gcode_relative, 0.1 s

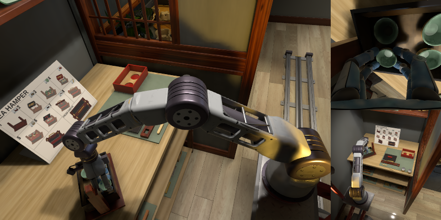R 941 248 64, -16 16 -97, 67 -71 -22, 29, tips 19 -22 147, 18 23 147, -18 24 146, -18 -23 146. Base. Camera 514 485 856, 31 -61 -72, -93 -36 -10

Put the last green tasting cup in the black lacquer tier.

G91 G1 X0.1 Y0.0 Z-2.4 A0.0 B0.0 C0.0 S14.5
